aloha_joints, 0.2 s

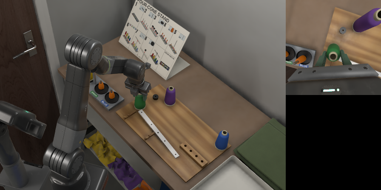R joints 11 35 95 0 38 0, 533 -159 87, 20 -4 -98, -20 -98 0, 45. Torso joints 418. Base. Camera -595 -490 1469, 63 18 -76, 28 -96 1
[0.193, 0.613, 1.666, 0.001, 0.656, 0.004, 0.41, 0.418, 0.000, 0.000, 0.000]

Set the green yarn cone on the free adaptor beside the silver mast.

[0.193, 0.600, 1.660, 0.003, 0.676, 0.003, 0.36, 0.418, 0.000, 0.000, 0.000]
